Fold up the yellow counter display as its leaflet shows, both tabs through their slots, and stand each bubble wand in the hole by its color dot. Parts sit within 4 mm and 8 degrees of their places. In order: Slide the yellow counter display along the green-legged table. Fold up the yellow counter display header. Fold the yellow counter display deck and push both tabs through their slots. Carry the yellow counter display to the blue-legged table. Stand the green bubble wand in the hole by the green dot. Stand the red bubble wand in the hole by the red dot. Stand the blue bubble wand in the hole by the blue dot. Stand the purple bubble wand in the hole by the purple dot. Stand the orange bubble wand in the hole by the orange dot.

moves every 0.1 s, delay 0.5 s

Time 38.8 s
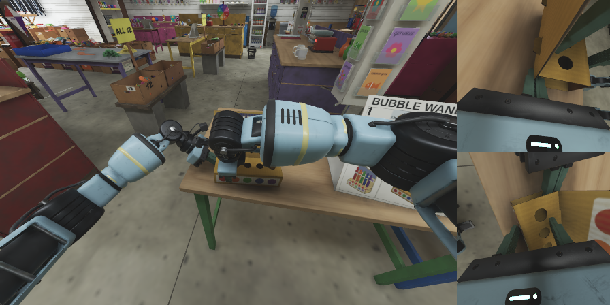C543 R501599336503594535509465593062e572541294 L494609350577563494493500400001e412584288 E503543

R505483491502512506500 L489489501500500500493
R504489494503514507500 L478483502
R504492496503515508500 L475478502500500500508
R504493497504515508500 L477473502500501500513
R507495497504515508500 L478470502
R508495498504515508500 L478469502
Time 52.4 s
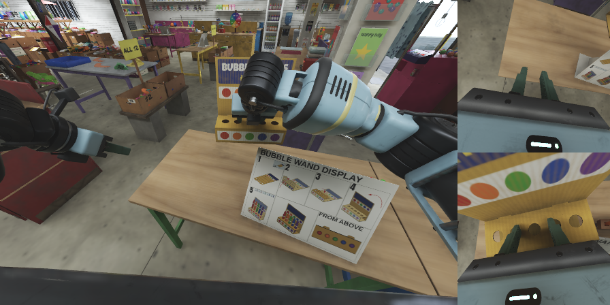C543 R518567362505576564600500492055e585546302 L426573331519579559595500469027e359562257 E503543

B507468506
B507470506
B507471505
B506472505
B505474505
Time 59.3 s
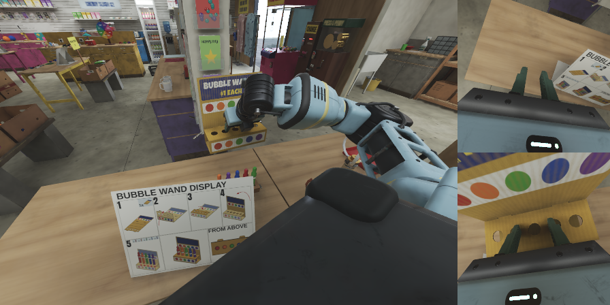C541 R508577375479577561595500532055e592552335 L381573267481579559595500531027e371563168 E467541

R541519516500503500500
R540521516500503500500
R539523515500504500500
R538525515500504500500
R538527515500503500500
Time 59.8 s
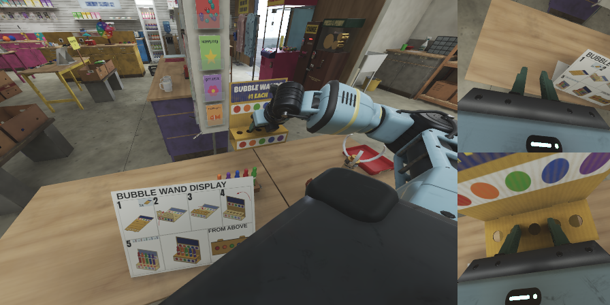C541 R532584384484577562597500524055e610552323 L381573267481579559595500531027e371563168 E467541

R539528515500503500500
R538527515500504500500
R537526515500504500500
R536526514501504500500
R533527512500504500500
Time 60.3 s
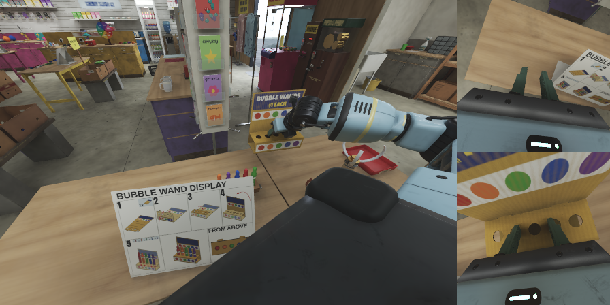C541 R554597393488577563598500518055e621550312 L381573267481579559595500531027e371563168 E467541

R528528511500503500500
R521529509500502500500
R516529506
R511530504
R507531502
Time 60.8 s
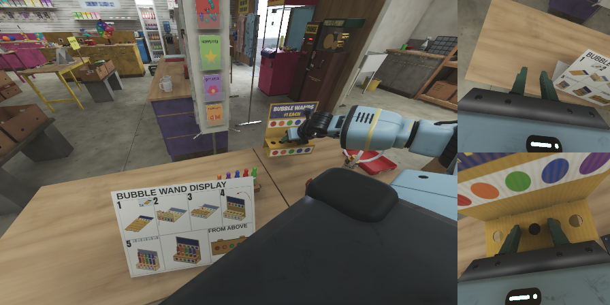C541 R575612401493577564599500511055e624548307 L381573267481579559595500531027e371563168 E467541

R503531501
R501531500
R500529500
R499525500
R500518499
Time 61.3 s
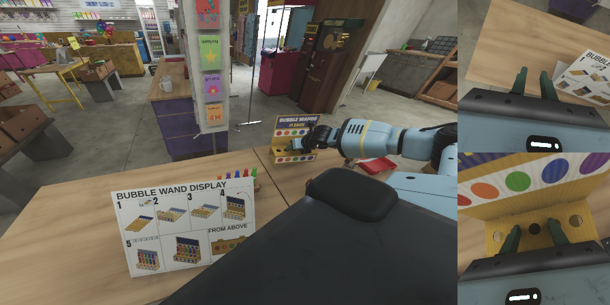C541 R585629405494577564600500509055e622551310 L381573267481579559595500531027e371563168 E467541

R500510500
R500506500
R499504500500500500515e498499502
R500504499e497498504
Re499500501
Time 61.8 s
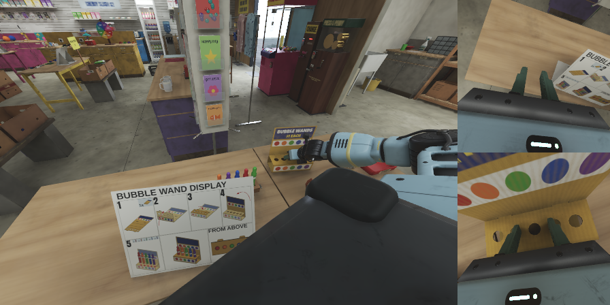C541 R586643405494577564600500509055e618558314 L381573267481579559595500531027e371563168 E467541

hold
hold
hold
hold
hold
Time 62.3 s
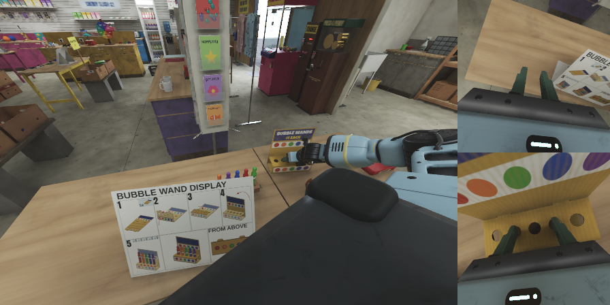C541 R585647405495576564600500509070e617559315 L381573267481579559595500531027e371563168 E467541

R500497500
R500493499
R500486496
R500479493
R501472487
R500468481500500500497
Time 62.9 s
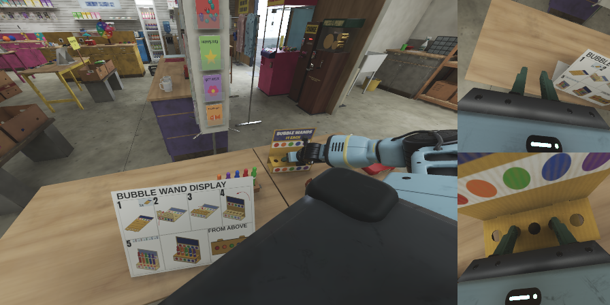C541 R586647405495577564600500509070e617559315 L381574267481579559595500531027e371563168 E467541

R495468478499500500500
R489472476497500500486
R479476474495499500500
R471480472494498499487
R465483471493498499500
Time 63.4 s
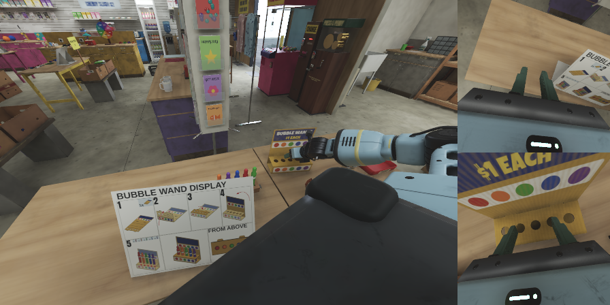C541 R586636401495576564600500508070e621554311 L381574267481579559595500531027e371563168 E467541

R461484471492498499488
R459486472492498499500
R457488474492498499500
R458491477492499499500
R457494480492499499500
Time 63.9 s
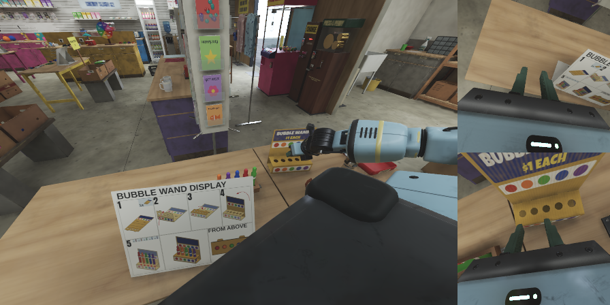C541 R575622386495581559599499510042e627546303 L381574267481579559595500531027e371563168 E467541

R456498482491498499500
R455501484491498498500e472516530
R457501486491498498500e468513530
R461501488492498499500
R476505492
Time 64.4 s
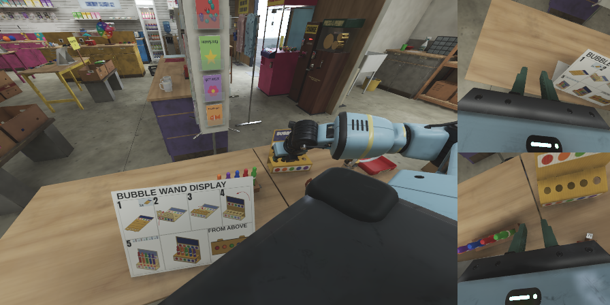C541 R552615372494589546599500513030e622550310 L381574267481579559595500531027e371563168 E467541

R490506497
R498507499499500500500
R500506500
R500504500
R500502500
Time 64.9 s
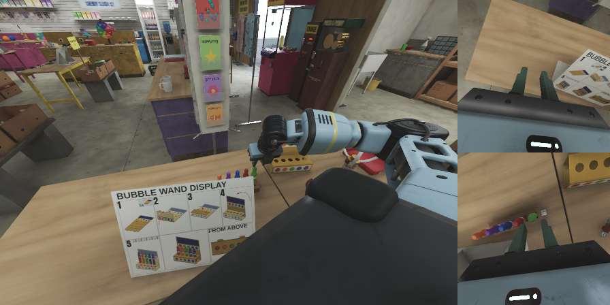C541 R530615364495595531599500517030e607558325 L381573267481579558595500531027e371563168 E467541

hold
hold
hold
hold
R501509508
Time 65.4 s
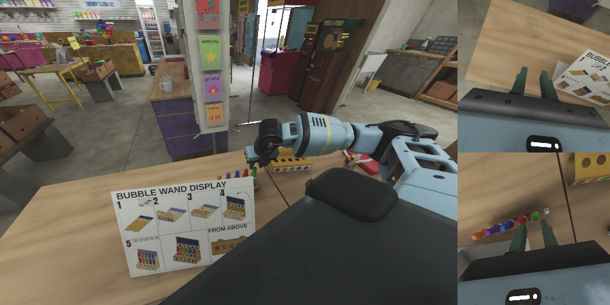C541 R528618364495595530599500516030e605559326 L381573267481579559595500531027e371563168 E467541

R501518515
R501521511
R500518504
R500511500
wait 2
R500500500500500500470
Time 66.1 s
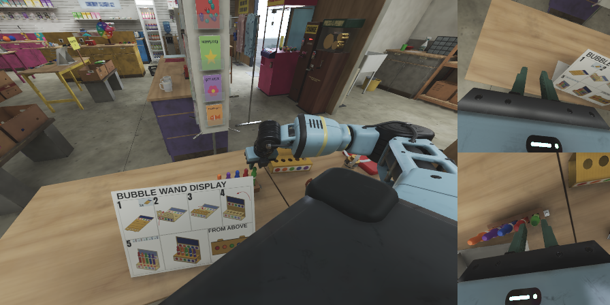C541 R529621366495595530599500516030e604561327 L381573267481579559595500531027e371563168 E467541

hold
hold
hold
hold
hold
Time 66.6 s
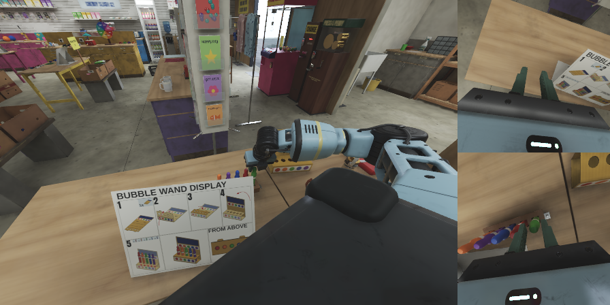C541 R529627368495595530599500516030e603562327 L381573267481579559595500531027e371563168 E467541

R500493500
R500484500
R501472501
R504465503
R516472511500504500500
R530483521500508500500
R538490529500509500500
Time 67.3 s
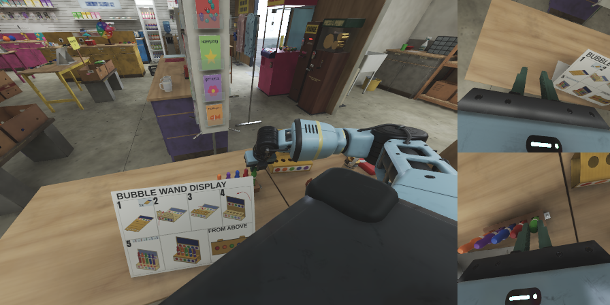C541 R529626368495595530599500516016e603562327 L381573267481579559595500531027e371563168 E467541

R542493532500510500500
R543495531500511500500
R543495531501511500500
R543495531501510499500
R544495531500510499500
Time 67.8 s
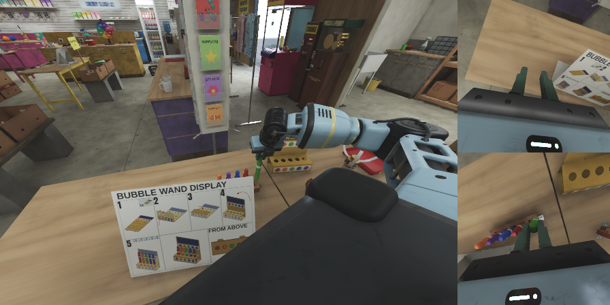C541 R536612373497595530599500511016e608557324 L381573267481579559595500531027e371563168 E467541

R543496530500509500500
R542497527501508500500
R541499522
R537501517
R525504510
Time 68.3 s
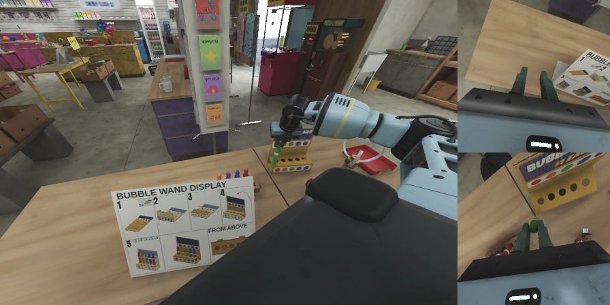C541 R560609390503595531600500491016e613554320 L381573267481579559595500531027e371563168 E467541

R511506505500500500500
R503506501
R500506500
R499504500
R499502500
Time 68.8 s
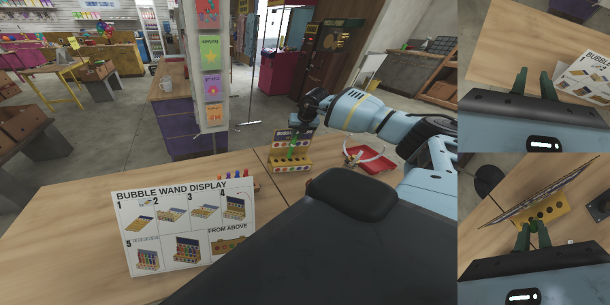C541 R581608402506595530598500480016e615553318 L381573267481579559595500531027e371563168 E467541

R500501500
hold
hold
hold
R500503499
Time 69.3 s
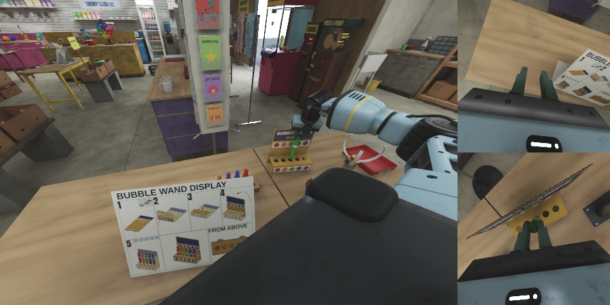C541 R586611404506595530598500480016e615554318 L381573267481579559595500531027e371563168 E467541

R500507499
R500511499
R500512500e499499501
R500508500
hold
R500501499
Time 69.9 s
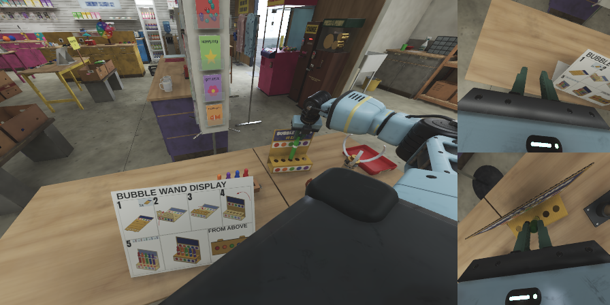C541 R586612404506595530598500480016e615554318 L381573267481579559595500531027e371563168 E467541

hold
R500502500
R500512500
R500523500
R500525500
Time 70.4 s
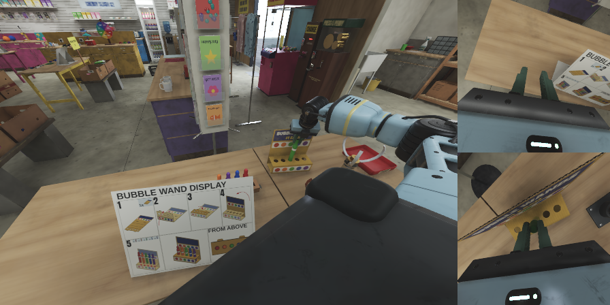C541 R586616404506595530598500480016e614554319 L381574267481579559595500531027e371563168 E467541

R500520500
R500513500
R500506500
R500502500
hold
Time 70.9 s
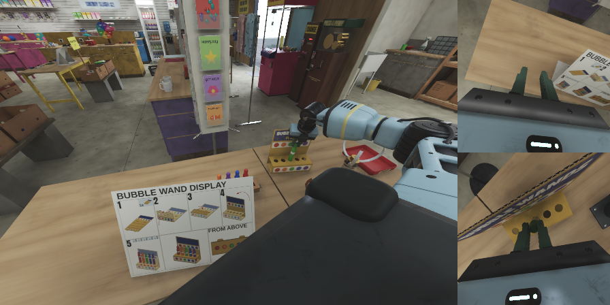C541 R586623404506595530598500480016e614555319 L381574267481579559595500531027e371563168 E467541

hold
R500501500500500500512
hold
hold
hold
R500497499
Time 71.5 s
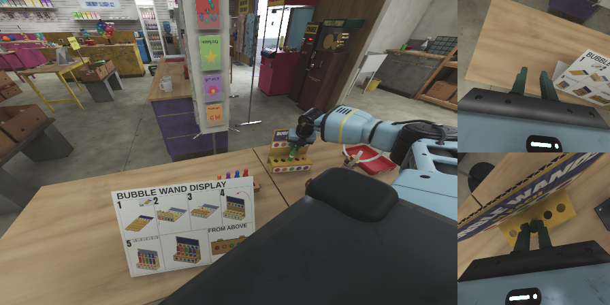C541 R586628404507595531598500480016e613557320 L381573267481579559595500531027e371563168 E467541

R500491498
R498483495
R493477490500499500500
R484478482500497500500
R472487473499496500500
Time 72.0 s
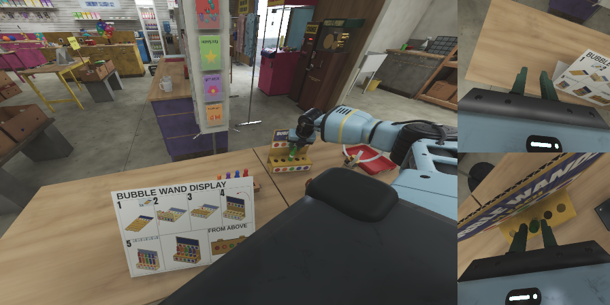C541 R586628404507595531598500480028e613557320 L381574267481579559595500531027e371563168 E467541

R465493468499495500500
R462495467500494500500
R462495468500493500500
R461495469500493500500
R459496471499494500500
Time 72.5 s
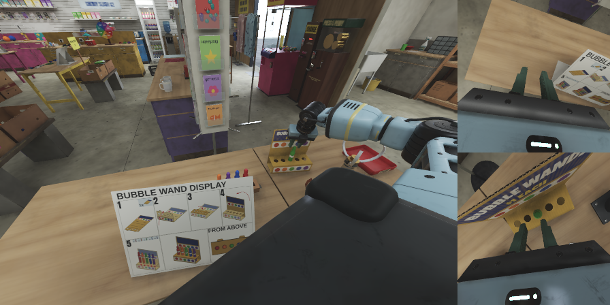C541 R581619398506595531599500483028e616554317 L381573267481579559595500531027e371563168 E467541

R458497473499494500500
R459498476500493501500
R459499478500493501500e483506515
R457500480500493500500e480506518
R456500483500492500500
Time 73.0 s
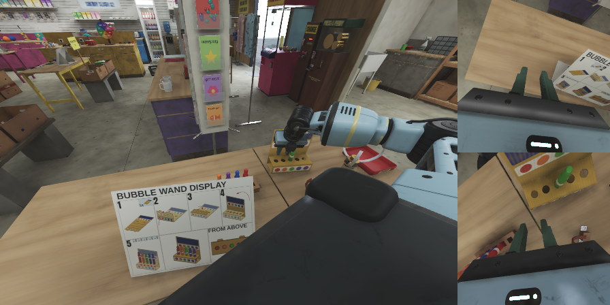C541 R559616380502595531600499495028e618553315 L381573267481579559595500531027e371563168 E467541

R457501484499493500500
R459500485500494500500
R470502489500495500500
R485505494
R496507498
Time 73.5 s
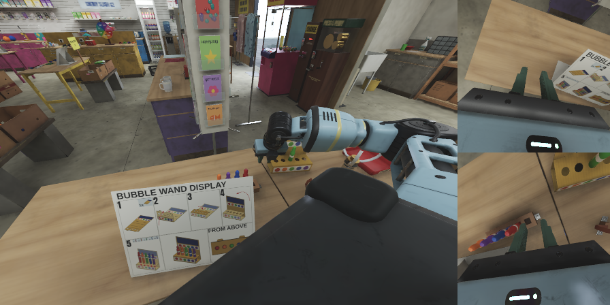C541 R535615368498595531600500508028e610556323 L381573267481579559595500531027e371563168 E467541

R500507500
R500505500
R500503500
hold
hold
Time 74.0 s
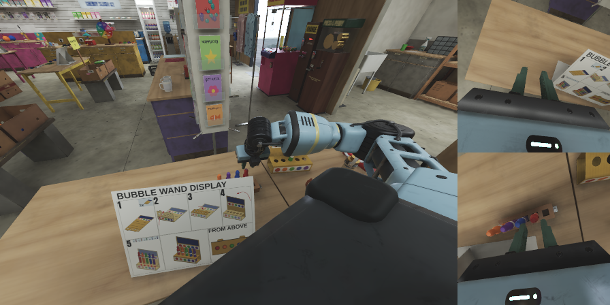C541 R520616362495595531599500516028e598562331 L381573267481579559595500531027e371563168 E467541

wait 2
R499509506
R498518511
R498521507
R499518502
R500511500
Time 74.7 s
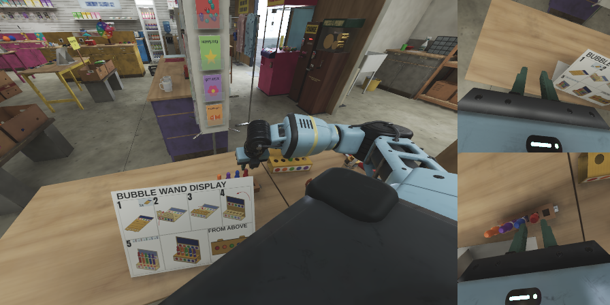C541 R520618362495595530599500516028e597562331 L381573267481579559595500531027e371563168 E467541

hold
hold
R500500500500500500472
hold
hold
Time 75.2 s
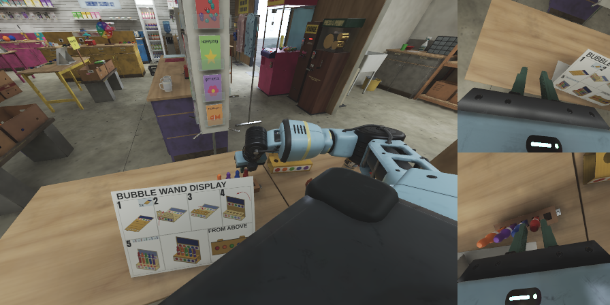C541 R519627365495595530599500516028e596566331 L381573267481579559595500531027e371563168 E467541

hold
hold
hold
R500493500
R500485500
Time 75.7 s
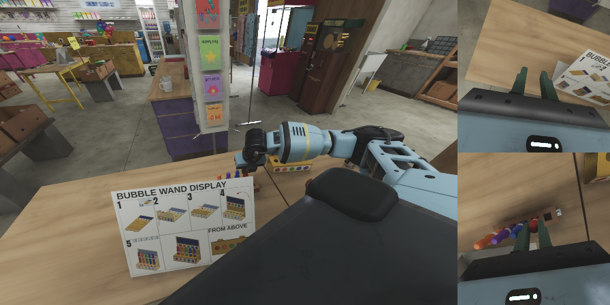C541 R519627365495595531599500516016e596566331 L381573267481579559595500531027e371563168 E467541

R500474500
R503467502e503486501
R512472512500502500500e508485498
R522481522500504500500
R530489530500506500500
R534494534500507500500
R536496535500507500500
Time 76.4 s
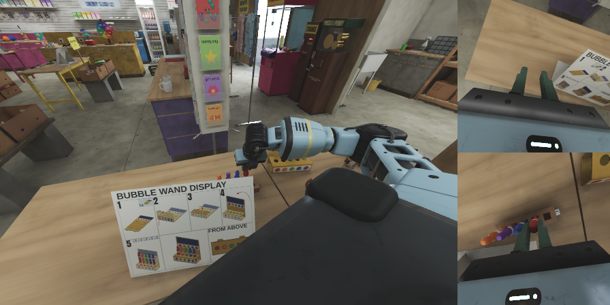C541 R519621365495595531599500516016e596564331 L381573267481579559595500531027e371563168 E467541

R536495535501507500500
R536494535501507500500
R535495534500507500500
R536496531500506500500
R536498527501504499500
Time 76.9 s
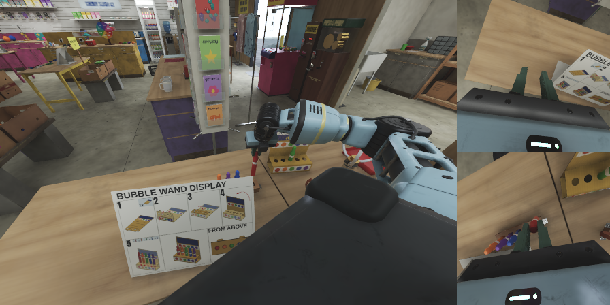C541 R532611378498595530600500508016e602558328 L381573267481579559595500531027e371563168 E467541

R535500520501502499500
R531502515500501500500
R520504508
R508506503
R502507501
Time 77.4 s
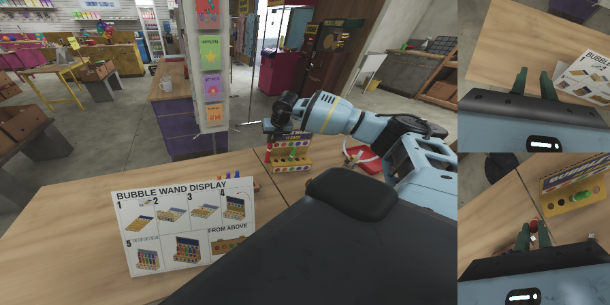C541 R552609396501595531600500495016e606556326 L381573267481579559595500531027e371563168 E467541

R500506500
hold
R500502500
R500501500
hold
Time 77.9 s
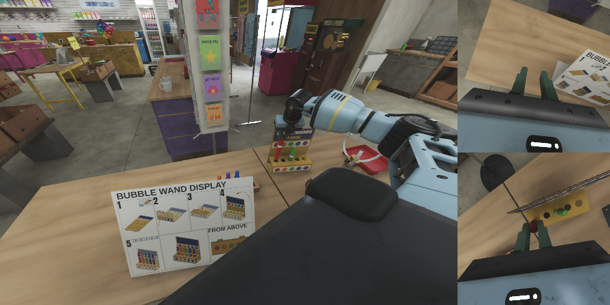C541 R565610403502595531600500493016e609556324 L381573267481579559595500531027e371563168 E467541

hold
R500502499
R500505498
R500509499
R500514500
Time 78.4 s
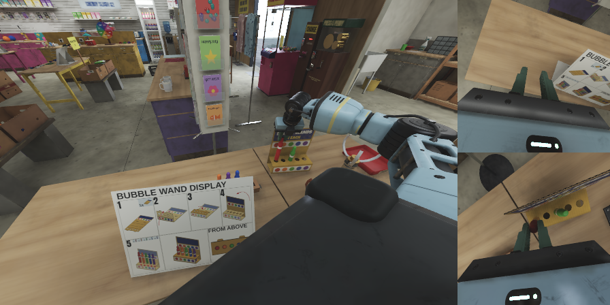C541 R566612403502595531600500493016e609556324 L381573267481579559595500531027e371563168 E467541

R500521500
R500526500e498503501
R500525500
R500519500
R500513499
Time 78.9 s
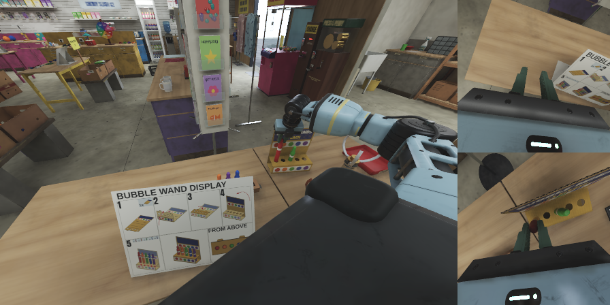C541 R566615403502595531600500493016e609557323 L381573267481579559595500531027e371563168 E467541

R500506500
R500502500
hold
hold
R500501500500500500512
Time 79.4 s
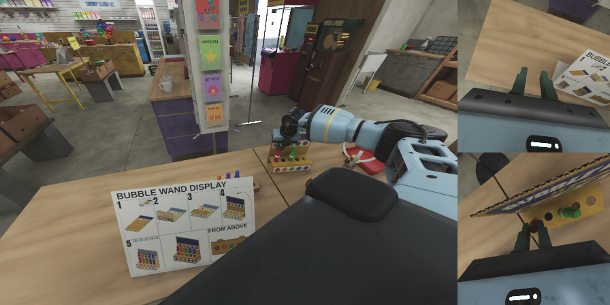C541 R566627403503595531600500493016e607559324 L381573267481579559595500531027e371563168 E467541

hold
hold
hold
R500496499
R501490498
R498483494
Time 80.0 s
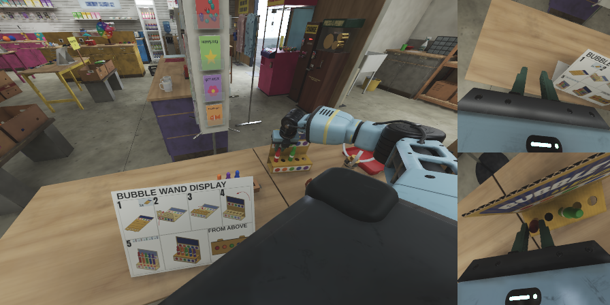C541 R566628403503595531600500493028e607560324 L381574267481579559595500531027e371563168 E467541

R492477487500499500500
R484478479500498500500
R473486470500496500500
R466493464500496500500
R463494462499496500500
R462495463499496500500
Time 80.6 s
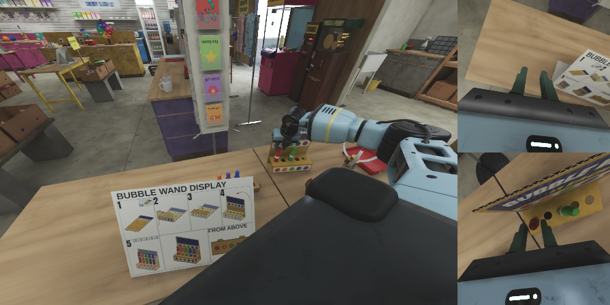C541 R565624401502595531600500493028e609558323 L381573267481579559595500531027e371563168 E467541

R461496466500495500500
R461497468500495500500e486503511
R460497471499495500500
R459498474499495500500
R458500476500495500500
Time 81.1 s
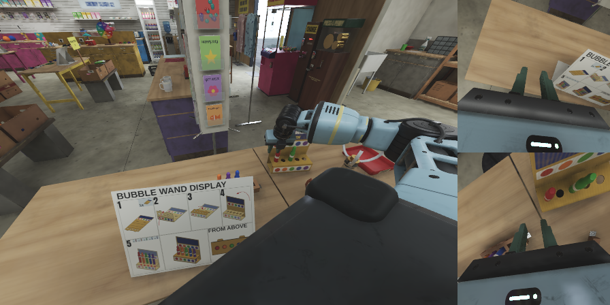C541 R550617385500595531600500499028e611557322 L381574267481579559595500531027e371563168 E467541

R457501477500495500500
R458501479500495500500
R468502484500496501500
R483505492
R495507497500499500500
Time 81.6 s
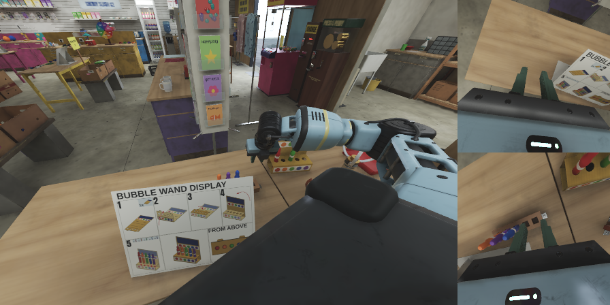C541 R528615368498595531600500509028e602559328 L381573267481579559595500531027e371563168 E467541

R499506500e499499501
R500504500
R500503500
hold
hold
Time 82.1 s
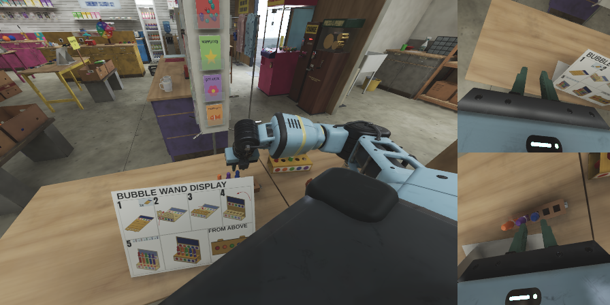C541 R510616359495595531599500516028e589565335 L381573267481579559595500531027e371563168 E467541

hold
R500509508
R500518515
R500521510
R500518503
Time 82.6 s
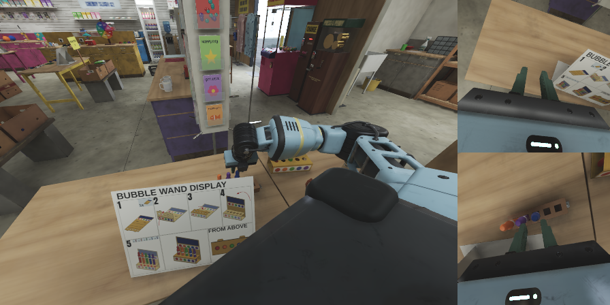C541 R509618358495595531599500517028e588565335 L381573267481579559595500531027e371563168 E467541

R500511500
R500503500
hold
R500500500499500500472
hold
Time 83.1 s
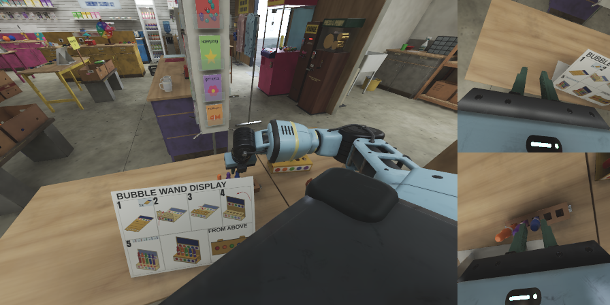C541 R509625362495595531599500517028e588567334 L381573267481579559595500531027e371563168 E467541

hold
hold
hold
hold
hold
hold
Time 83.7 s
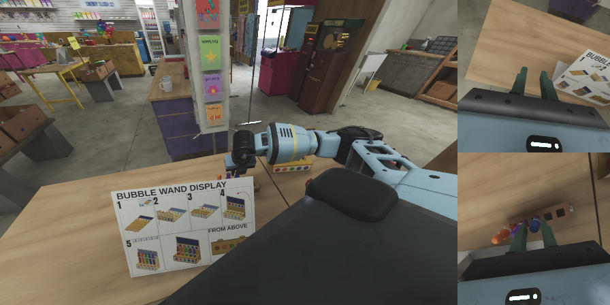C541 R509627362495595530599500517028e587568334 L381573267481579559595500531027e371563168 E467541

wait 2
R500493500
R501484500
R501472501
R504465502
R519473506500503500500
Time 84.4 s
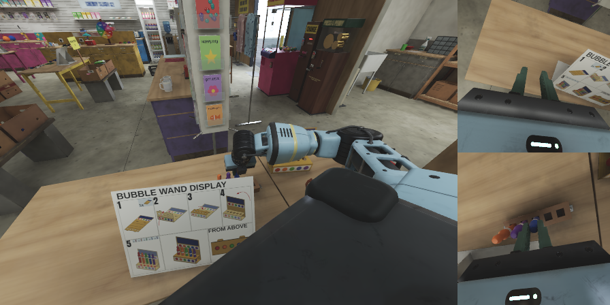C541 R509627362495595530599500517016e587568334 L381573267481579559595500531027e371563168 E467541

R536486512500506500500
R546494516500507500500
R550496517500507500500
R550498517500507500500
R550498518500507499500
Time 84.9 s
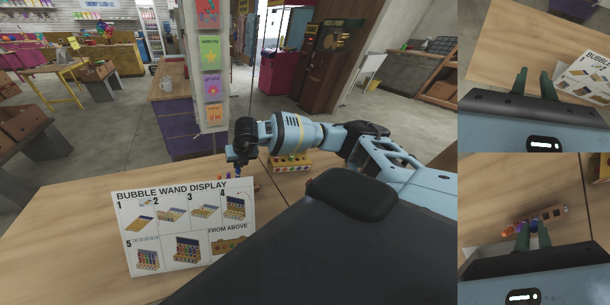C541 R511615363495595530599500516016e589564335 L381573267481579559595500531027e371563168 E467541

R550498518500508499500
R551498517500508500500
R551497517501507500500
R551497518500507500500
R550498518500508500500
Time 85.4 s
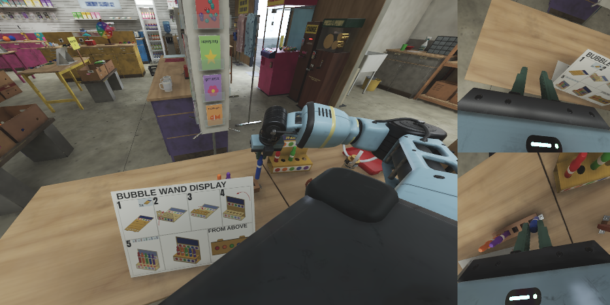C541 R537612372499595531600500503016e606558325 L381573267481579559595500531027e371563168 E467541

R550498518500508500500
R550498517500507500500
R549498518500507500500
R543498521500507499500
R534498526501506499500
